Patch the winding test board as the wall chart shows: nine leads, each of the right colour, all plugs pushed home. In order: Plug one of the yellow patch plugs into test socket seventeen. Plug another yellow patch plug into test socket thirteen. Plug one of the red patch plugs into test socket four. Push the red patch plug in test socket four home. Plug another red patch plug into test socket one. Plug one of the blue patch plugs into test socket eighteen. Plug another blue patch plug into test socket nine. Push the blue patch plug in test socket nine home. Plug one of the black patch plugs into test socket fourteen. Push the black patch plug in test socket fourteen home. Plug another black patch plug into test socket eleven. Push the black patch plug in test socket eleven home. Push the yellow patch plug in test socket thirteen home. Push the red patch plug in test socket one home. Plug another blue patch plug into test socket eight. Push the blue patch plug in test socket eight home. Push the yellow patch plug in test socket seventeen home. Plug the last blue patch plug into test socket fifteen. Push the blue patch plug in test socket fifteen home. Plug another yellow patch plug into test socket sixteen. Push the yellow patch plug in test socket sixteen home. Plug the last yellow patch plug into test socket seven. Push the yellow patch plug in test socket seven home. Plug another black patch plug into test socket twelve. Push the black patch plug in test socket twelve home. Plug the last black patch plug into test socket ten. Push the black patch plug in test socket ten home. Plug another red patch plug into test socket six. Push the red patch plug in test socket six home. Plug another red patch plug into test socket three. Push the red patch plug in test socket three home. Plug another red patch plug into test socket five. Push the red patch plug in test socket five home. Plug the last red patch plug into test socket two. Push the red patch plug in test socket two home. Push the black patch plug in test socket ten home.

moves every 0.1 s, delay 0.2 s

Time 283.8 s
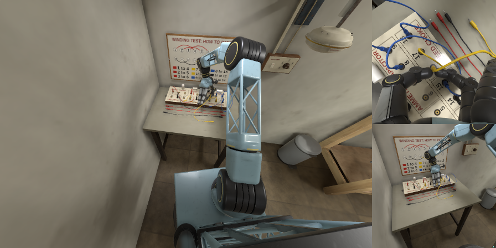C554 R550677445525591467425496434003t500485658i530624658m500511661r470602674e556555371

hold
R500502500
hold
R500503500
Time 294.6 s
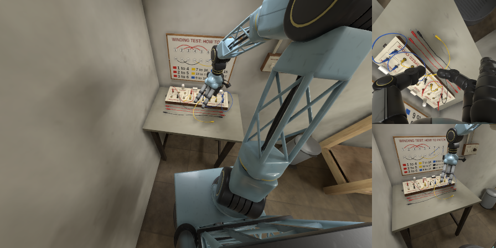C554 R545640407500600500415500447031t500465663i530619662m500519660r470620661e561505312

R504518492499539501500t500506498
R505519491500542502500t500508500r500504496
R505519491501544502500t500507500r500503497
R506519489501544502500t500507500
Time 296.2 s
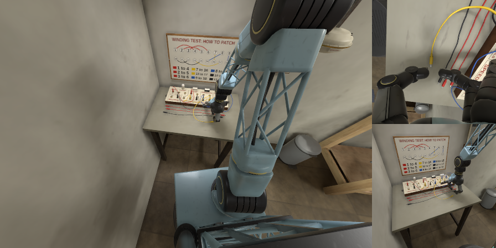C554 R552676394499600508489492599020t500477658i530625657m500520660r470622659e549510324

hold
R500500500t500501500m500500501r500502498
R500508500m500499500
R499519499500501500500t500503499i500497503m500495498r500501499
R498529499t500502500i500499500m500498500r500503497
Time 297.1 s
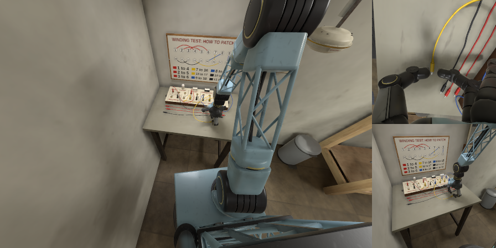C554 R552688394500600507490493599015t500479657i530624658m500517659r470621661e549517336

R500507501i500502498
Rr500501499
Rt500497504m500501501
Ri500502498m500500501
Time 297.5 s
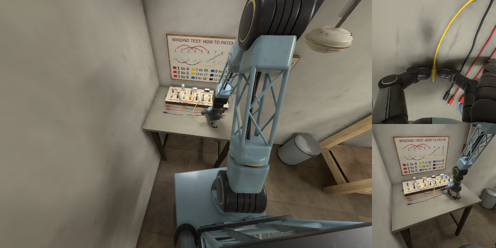C554 R552692394500600507490493599014t500481655i530622659m500518659r470625657e549518338

Rt500501503m500496501
R500504501t500502503
Ri500503497m500496501
Rt500502503m500496501
Rt500502503m500496501
Rt500499502m500499500
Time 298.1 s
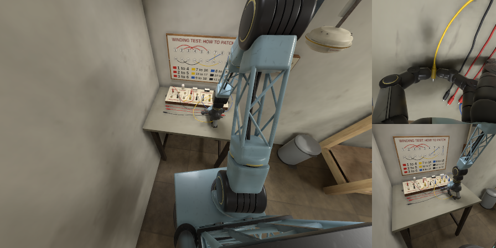C554 R552691394500600507490493599008t500483655i530621660m500514660r470625657e549518337

Rt500502500i500502498m500493497r500498502
R500504501t500507497i500499501m500485491r500493506
R500496501t500512495i500495504m500478486r500493506
R500484501t500512495i500493505r500492506
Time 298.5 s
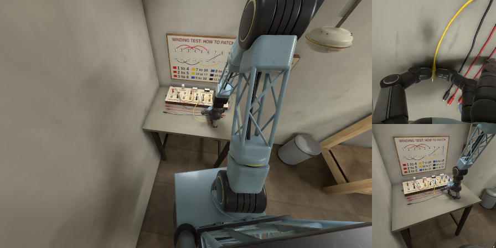C554 R552691394500600507490493599004t500484655i530619662m500511659r470621660e549518337

R500467499499497500500i500493506m500481489r500492506
R500453498497494499500t500512494i500492505m500480488r500492506
R499446499496493499500i500492505m500479487r500492505
R497445499496492499500t500513493i500492505m500478486r500492505
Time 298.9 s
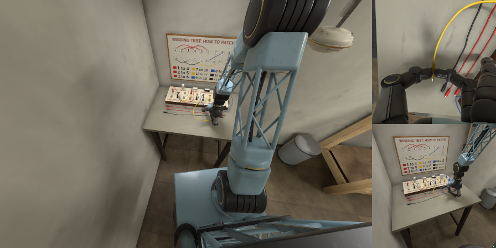C554 R551676393500600505484495599002t500485657i530610669m500510659r470612667e549512327

R485450504498486500500i500492505r500492505
R467458511501479501500i500493504r500492505
R449472520504473502500r500492505
R436486524506470503500
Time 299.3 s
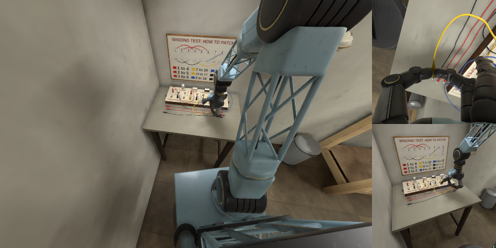C554 R544658395499600504465496594002t500485657i530602674m500510660r470603672e548504312

R431494526507468505500i500498501
R430495527506468508500
R437499524502470512500
R445506522496472515500
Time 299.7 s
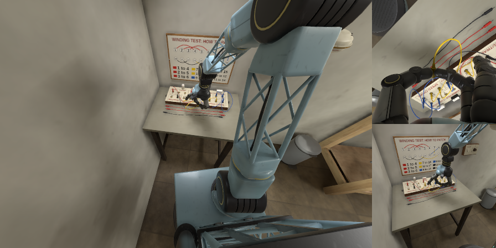C554 R516653406489599510428485568002t500485657i530599675m500510660r470598676e546506317

R452509520492473516500e513529551
R458510518489476516500e500533552
R461511515487478515500e491537551
R463512515487478514500e484541551
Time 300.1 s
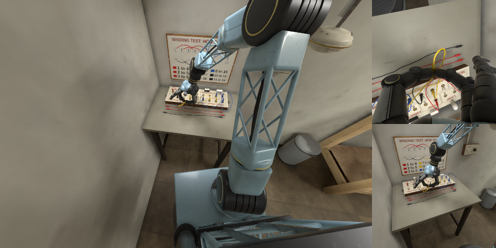C554 R494656414468594491411473537002t500485657i530599675m500510660r470598676e549518336

R469519517488481511500e476545549
R476529520490485506500e469549546
R484538522492489503500e468550541
R493542523495494500500e476545534
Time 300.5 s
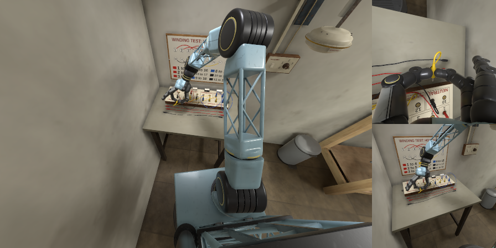C554 R480666422461585463408465515002t500485657i530598675m500510660r470598676e539536357

R500540521498499498500
R503532516500501497500
R502522510
R500510505
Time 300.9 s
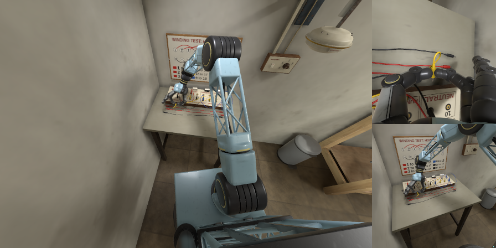C554 R480682430465584459406468514002t500485657i530598675m500510660r470598676e532553369

hold
hold
hold
Rt500514492i500510494m500477485r500509494
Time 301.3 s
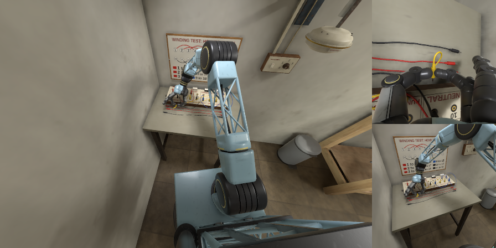C554 R480683431465584459406468514002t500485657i530598675m500510660r470598676e531555370

Ri500514492r500514492
Ri500514492r500514492
Ri500513491r500513491
Rr500508494
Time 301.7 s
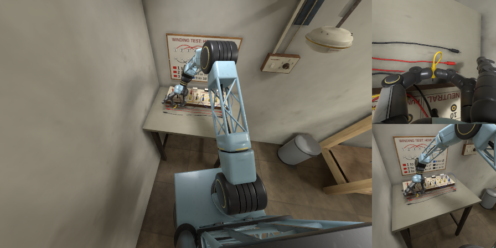C554 R480683431465584459406468514002t500485657i530612668m500510660r470611668e531555370

Ri500505496
Ri500505496r500505496
Ri500505496r500505496
hold
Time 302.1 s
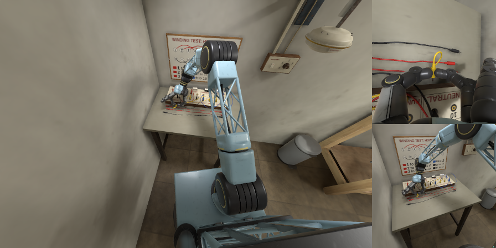C554 R480683431465584459406468514002t500485657i530619662m500510660r470618663e531555370

hold
R502500507
R503499513501500499500
R504496513502500501500
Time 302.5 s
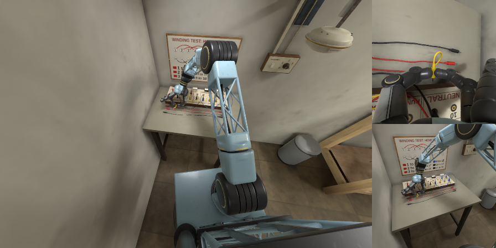C554 R480683432465584460406468514002t500485657i530621660m500510660r470621660e531556371

R504493509504501503500
R506492509508503503500
R505493510510504502500
R504494508513505501500
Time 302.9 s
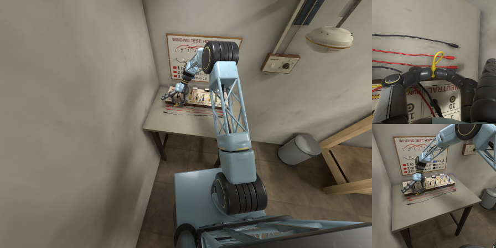C554 R481681436462586465408465514003t500484658i530621660m500510661r470621660e534554370

R503495507514505500500
R503495506515505499500
R503496505515506499500
R503497504514505498500
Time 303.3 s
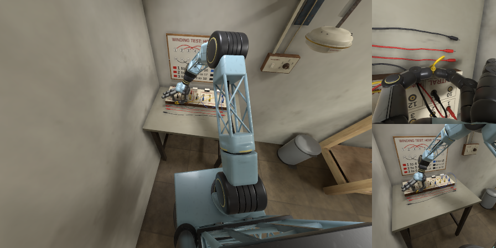C554 R482680439460590484409462514003t500484659i530621660m500510661r470621660e536544363

R503497503512504498500
R501499502508502499500
hold
R501500501
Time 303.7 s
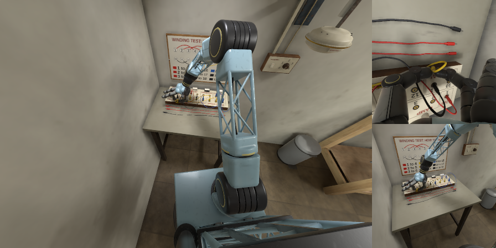C554 R483679440461592502409461514003t500484659i530621660m500510661r470621660e537537357

hold
hold
R501500501500500500500
hold
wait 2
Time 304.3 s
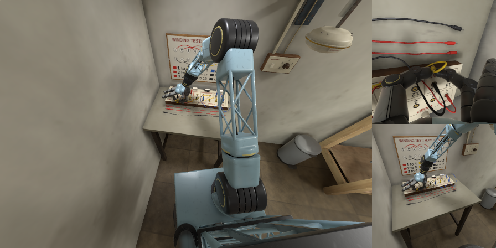C554 R483679440461592502409461514003t500485659i530621660m500510661r470621660e537536357

hold
hold
hold
hold
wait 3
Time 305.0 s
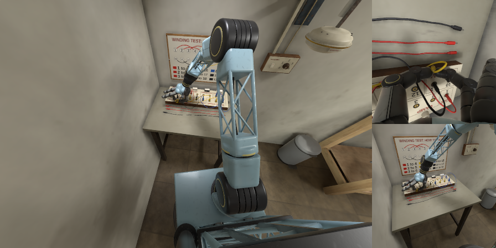C554 R483679440461592502409461514003t500484659i530621660m500510661r470621660e537536357

hold
hold
hold
hold
hold
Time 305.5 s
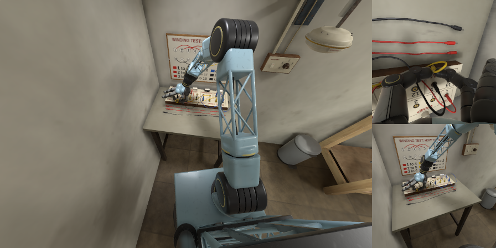C554 R483679440461592502409461514002t500485658i530621660m500510661r470621660e537536357

hold
hold
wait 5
R501492495501500499500e496491491
R503483490502499499500e497484484
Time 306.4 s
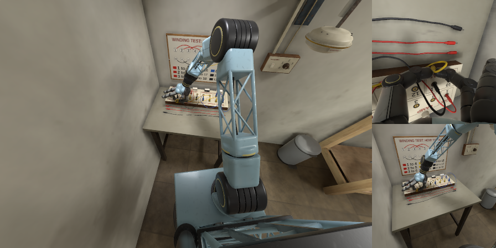C554 R483679440461592502409461514002t500485658i530621660m500510661r470621660e537536357

R508476486501491500500
R515474487499481500500
R521475490497471501500
R522477493495464502500
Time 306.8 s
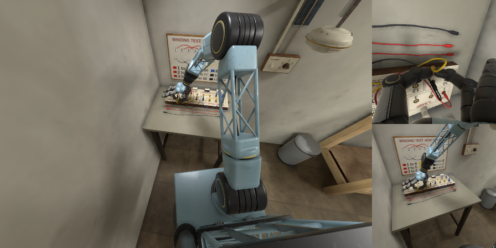C554 R487670435462592498408462501002t500485658i530621660m500510661r470621660e539530351

R524480495494461501500
R525481497494460500500
R529482499494459499500e502521520
R535487504494458498500
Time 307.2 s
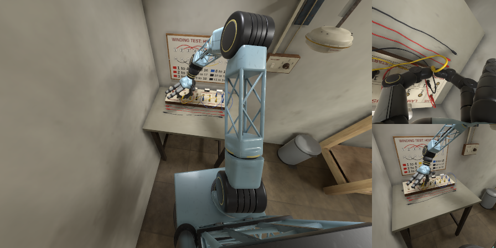C554 R495661432467591476418459459002t500485658i530621660m500510661r470621660e546535356

R541492509496457496500
R547495512498457495500
R550496514500457494500
R550497515501457494500
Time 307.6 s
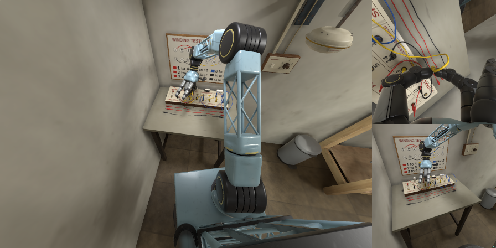C554 R515656435495590457463458417002t500485658i530621660m500510661r470621660e547543363

R550497515501460495500
R549497516503465494500e510495496
R545502523510471492500e520492493
R536509531517476492500e524491491
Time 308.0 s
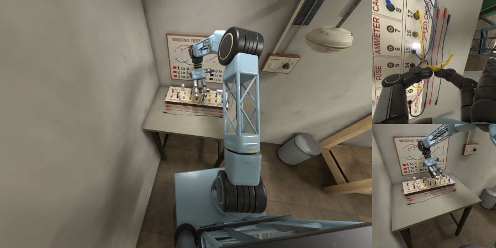C554 R537654441524591465513462409002t500485659i530621660m500510661r470621660e549544363

R522519533522481494500e516488489
R509526529523484498500
R502525519519488501500
R501520510512493503500
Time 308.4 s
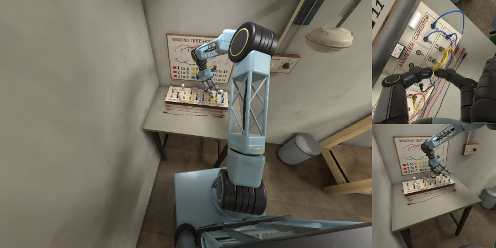C554 R547662455536593501538486409002t500485659i530621660m500510661r470621660e557540360

R501511504506496502500
R500504501
R499500500501500500500
hold
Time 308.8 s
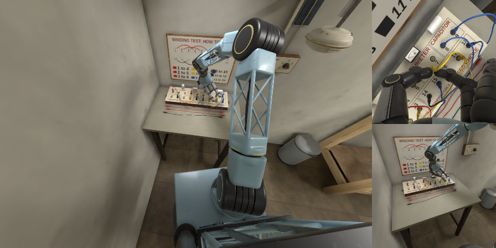C554 R548667458534593513545496411003t500485659i530621660m500510661r470621660e558538358

R501501500
R508504503501500499500
R514508505501500498500
R512514505500500498500
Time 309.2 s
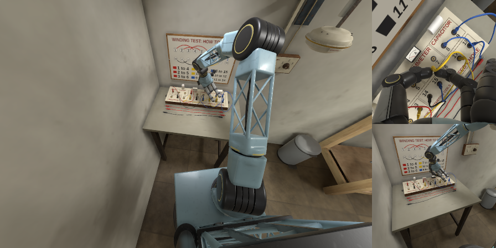C554 R548667459534593514545497411003t500485659i530621660m500510661r470621660e558538359

R508517503
R504516501
R502513500
R500509500
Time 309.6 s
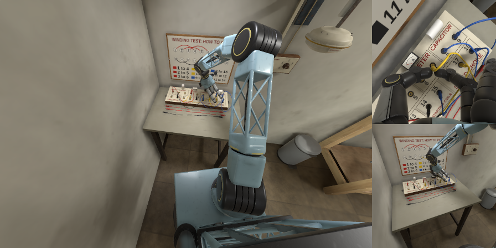C554 R553674460536592514544496411003t500485659i530621660m500510661r470621660e558542362

R499507500
hold
hold
R500501500
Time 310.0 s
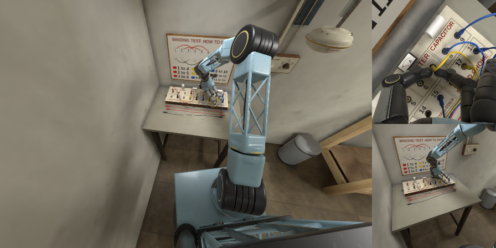C554 R553677460536592514544496411003t500485659i530621660m500510661r470621660e558543363

hold
R500502500
R500504500
R500507500
R500507500
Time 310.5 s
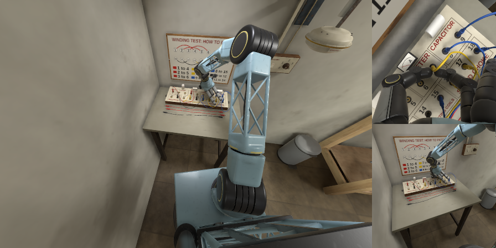C554 R553678460536592514544496411003t500485659i530621660m500510661r470621660e558544363

hold
hold
R500501500t500500499i500504497m500503498r500504496
R500499500t500496499m500508498r500505495
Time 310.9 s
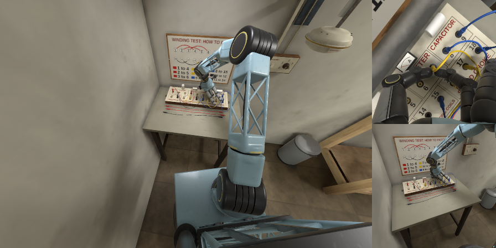C554 R553679460536592514544496410003t500485659i530621660m500510661r470621660e558544364

Rt500493499m500511498r500505495
R501498500m500508500r500506494
Rt500497500m500503501
R500499500m500499501r500504496
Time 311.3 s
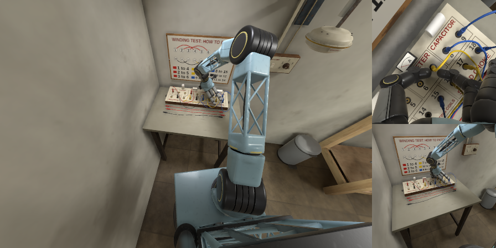C554 R553678460536592514544496411018t500479658i530625657m500520659r470623658e558544363

R501496501497500499500r500503497
R502493501493500498500r500502498
R502493502492500498500e505511508
R502493501493500498500e507512508
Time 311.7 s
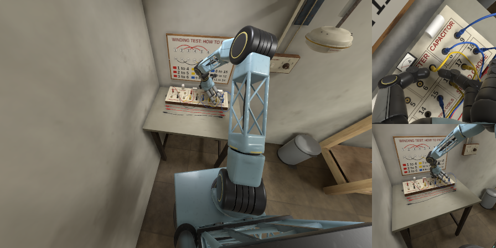C554 R553677460537592509544491411017t500479658i530625657m500519660r470624658e558545364

R503496500e505508505
R501499500498500499500
hold
R500500500500500500500
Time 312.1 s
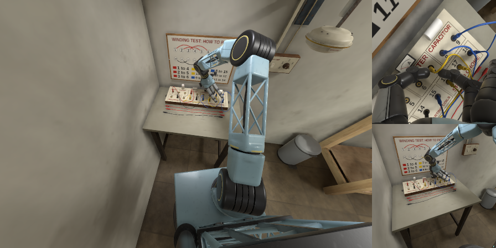C554 R554675461539592503544484412017t500479658i530625657m500519660r470623658e560548366

Rt500501500m500498500r500502498
Rt500505500m500495500
Rm500495500
Rm500495500r500502498
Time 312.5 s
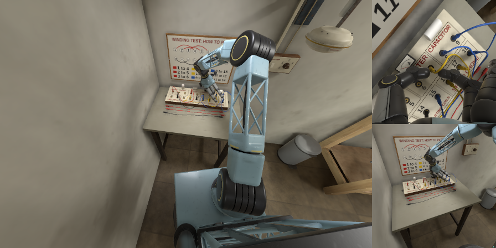C554 R554675461539592503544484412012t500481658i530625657m500516660r470623659e560548366

Rt500504500m500495500
Rt500499500m500495500
Rm500495500
R500500500t500503498i500499501m500495497r500502498
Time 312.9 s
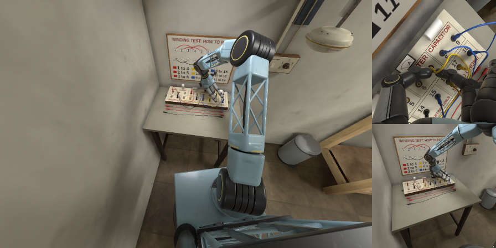C554 R554675461539592503544484412005t500483658i530625657m500511661r470622660e560548366

Rt500509495i500494506m500488492r500499501
Rt500515492i500493506m500480486r500496504
Rt500516491i500492506m500479485r500493506
Ri500492506r500492506
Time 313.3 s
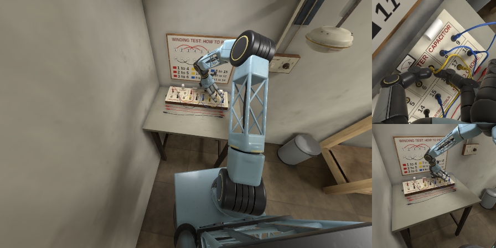C554 R554675461539592503544484412002t500483658i530620661m500509659r470620662e560549366

Ri500492506m500478485r500492506
R501503499t500516490i500492505r500493505
R501505499i500492505r500494504
R501508498i500492505
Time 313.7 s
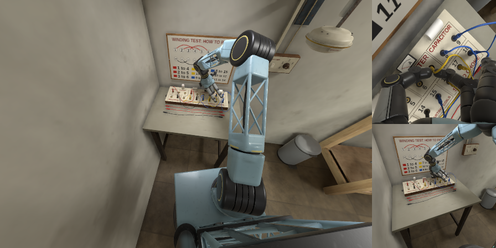C554 R554675461539592504544485412002t500484658i530609669m500509660r470609669e560549366

R501510498i500492505
R501512499t500516491i500492505r500497501
R502513499
Ri500497501r500497502
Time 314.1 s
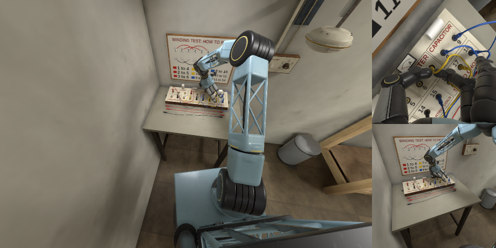C554 R554676461539592504544485412002t500484658i530601674m500509660r470606671e560549367

Ri500499500r500494503
hold
Ri500498501r500497501
Ri500497501r500497501
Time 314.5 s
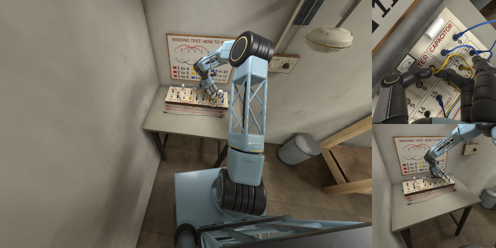C554 R554676461539592504544485412002t500484658i530597676m500509659r470599675e560549367

R501506498t500514492i500500499m500480488r500501499
R501501498t500506496i500513493m500492494r500512493
R501498499t500497499i500521488m500506499r500520488
R501498499t500494500i500521487m500512501r500520487
Rt500493500i500516489m500513501r500515488
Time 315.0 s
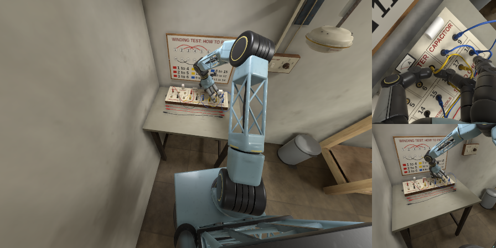C554 R554676461539592503544484412003t500483658i530608670m500509659r470609669e560549367

Ri500510491m500508502r500509492
R499496500503500501500t500498500
R498489500508500504500i500503497r500503498
R496480501513502507500i500505496
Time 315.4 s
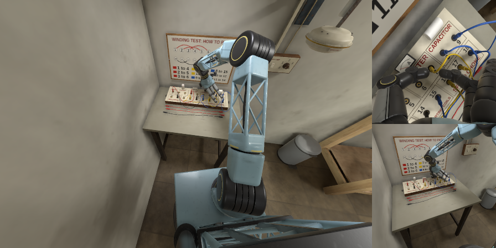C554 R554675461538592506544488411021t500477658i530620661m500521660r470624657e560548366

R494474501516504509500m500499500
R491465505515507511500
R488452509511509513500i500501499
R482445511506507514500
